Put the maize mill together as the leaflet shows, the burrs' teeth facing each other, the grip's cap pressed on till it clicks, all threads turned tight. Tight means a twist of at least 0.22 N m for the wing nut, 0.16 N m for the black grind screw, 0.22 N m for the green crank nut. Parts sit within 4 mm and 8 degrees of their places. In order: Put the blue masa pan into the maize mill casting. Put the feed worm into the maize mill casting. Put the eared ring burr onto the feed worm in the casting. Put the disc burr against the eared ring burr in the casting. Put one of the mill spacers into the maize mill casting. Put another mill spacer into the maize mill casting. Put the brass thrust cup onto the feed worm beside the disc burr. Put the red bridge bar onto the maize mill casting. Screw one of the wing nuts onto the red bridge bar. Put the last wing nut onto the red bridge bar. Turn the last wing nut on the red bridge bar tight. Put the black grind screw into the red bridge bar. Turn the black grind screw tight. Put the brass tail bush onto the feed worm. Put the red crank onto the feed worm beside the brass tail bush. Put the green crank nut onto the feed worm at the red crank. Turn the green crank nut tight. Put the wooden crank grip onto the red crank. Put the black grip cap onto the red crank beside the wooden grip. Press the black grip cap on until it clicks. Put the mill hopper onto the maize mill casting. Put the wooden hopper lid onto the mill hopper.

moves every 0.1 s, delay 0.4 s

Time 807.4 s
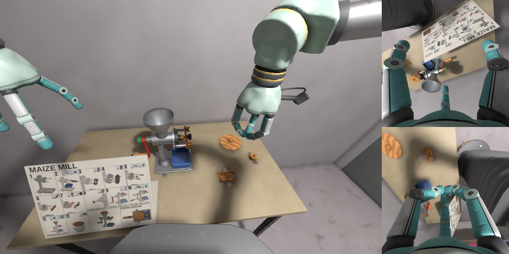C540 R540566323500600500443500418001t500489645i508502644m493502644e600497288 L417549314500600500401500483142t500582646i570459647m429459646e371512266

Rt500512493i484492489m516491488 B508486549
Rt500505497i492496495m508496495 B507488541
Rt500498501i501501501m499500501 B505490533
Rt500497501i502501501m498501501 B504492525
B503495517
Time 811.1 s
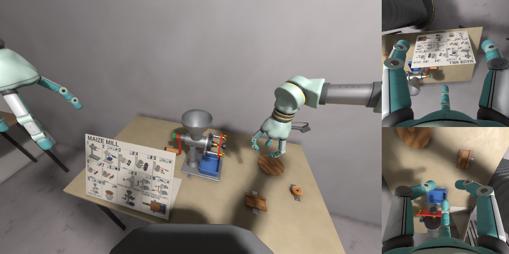C540 R576607345500600499435499424045t500469646i527515646m473515647e618527292 L417549313500600500401500484142t500582646i570459647m429459646e371512265

R543546526501503499500
R543546526501503500500
R543546526501503500500
R541544524501503500500
R534536520501503499500
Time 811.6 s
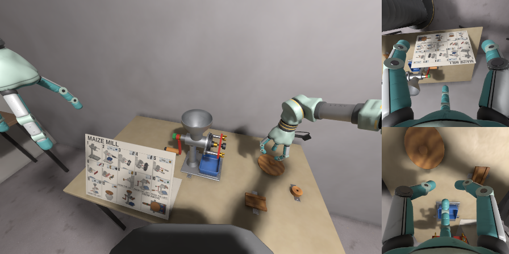C540 R595628356500600500432500427045t500470646i526515646m474515647e620540295 L417549313500600500401500483142t500582646i570459647m429459646e371512265

R526526515
R515514508
hold
R501500500
hold
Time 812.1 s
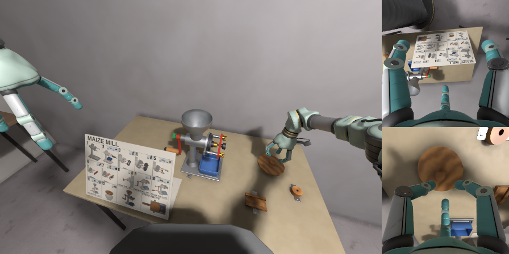C540 R611646366500600500429499430045t500470646i526515646m474515647e614556301 L417549313500600500401500483142t500582646i570459647m429459646e371512265

R499498499500500500500
hold
hold
hold
hold
hold
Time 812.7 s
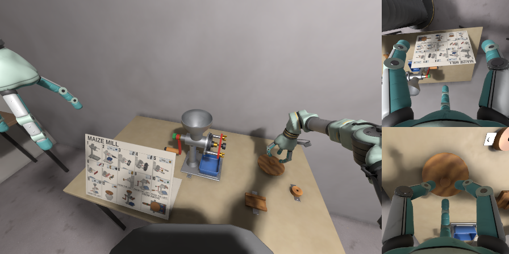C540 R614649368500600500428500430045t500470646i526515646m474515647e611561304 L417549313500600500401500483142t500582646i570459647m429459646e371512265

R499497497
hold
hold
hold
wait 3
R499510499
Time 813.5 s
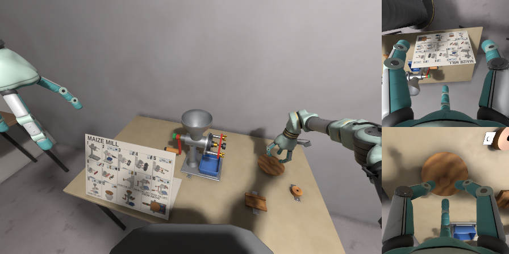C540 R614649368500600500428500430045t500470646i526515646m474515647e612560303 L417549313500600500401500483142t500582646i570459647m429459646e371512265

R499522500
R498532500
R498533500
R499527499
R499519499
R500509498
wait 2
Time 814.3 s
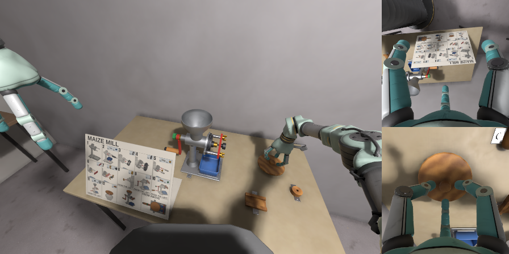C540 R614658369500600500428500430045t500470646i526515646m474515647e608567305 L417549313500600500401500483142t500582646i570459647m429459646e371512265

hold
hold
Rt500508500i493496500m507496500
Rt500511500i490495500m510494500
Rt500511500i490495500m510494500
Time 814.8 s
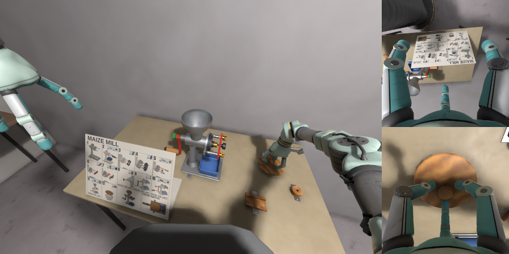C540 R613663369500600500428500430045t500470646i526515646m474515647e606572306 L417549313500600500401500484142t500582646i570459647m429459646e371512265

Rt500505498i493496497m507496497
Rt500511495i485491492m515491492
Rt500517491i478487486m522487486
Rt500518491i477487486m523487486
Rt500519490i477487485m523487485
Ri476487485m523487485
hold
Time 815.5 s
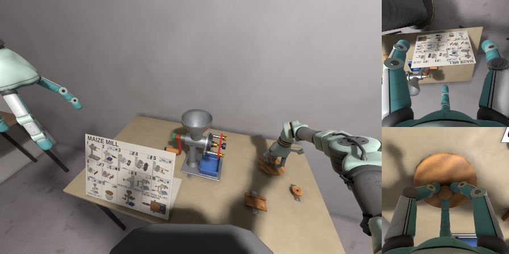C540 R614663369500600500428500430023t500480646i517509646m483509646e606572306 L417549313500600500401500483142t500582646i570459647m429459646e371512265

hold
R499484498
R498469498
R492451499
R484441498
R475436499
R470436498
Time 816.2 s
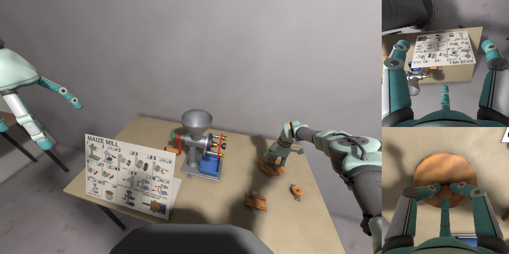C540 R613663369500600500428500430021t500481645i516509645m484509645e606571306 L417549313500600500401500484142t500582646i570459647m429459646e371512265

R466438499
R465439499e494459501
R464440499e490461503
R463440500e487462503
R462441499
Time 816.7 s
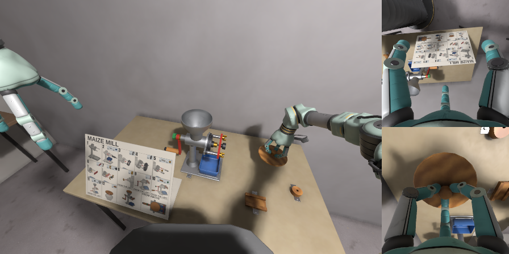C540 R606640369500600500428500430021t500481645i516509645m484509645e612554303 L417549313500600500401500483142t500582646i570459647m429459646e371512265

R461440500
R460441499
R459442500
R458443499
R457444500
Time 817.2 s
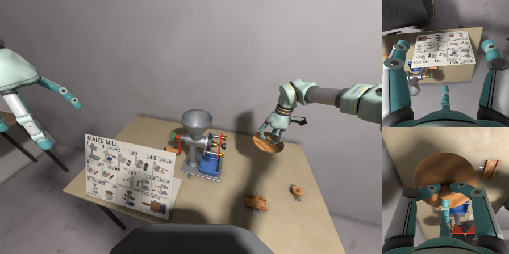C540 R591615369500600500428500430021t500481645i516509645m484509645e610536303 L417549313500600500401500483142t500582646i570459647m429459646e371512265

R456446500
R455448500i477486485m524488485
R452450499
R449453499
R446458500
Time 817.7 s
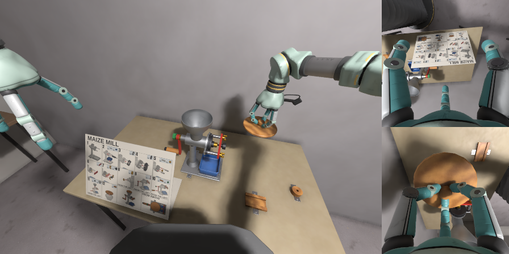C540 R574591370500600500428500430021t500481645i516509645m484509645e601522304 L417549313500600500401500484142t500582646i570459647m429459646e371512265

R442465500
R438476501
R435488501
R434501501
R434509500
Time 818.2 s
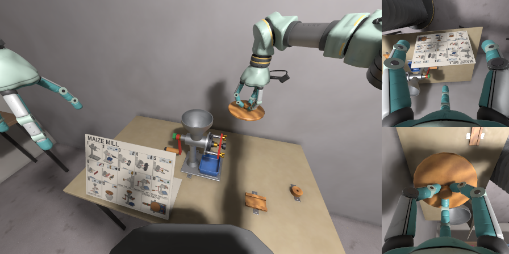C540 R553571370500600500428500430021t500481645i516509645m484509645e586511307 L417549313500600500401500483142t500582646i570459647m429459646e371512265

R435515500
R440519500
R455523500
R473525499
R490519498
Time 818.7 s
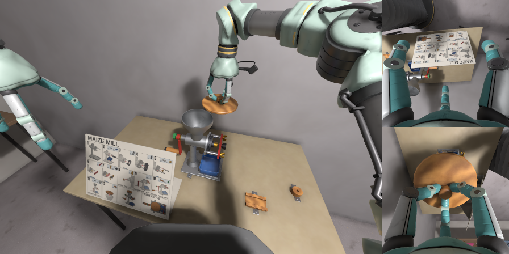C540 R526566371501600500428500430021t500481645i516509645m484509645e565510312 L417549313500600500401500483142t500582646i570459647m429459646e371512265

R498510498
hold
hold
hold
hold
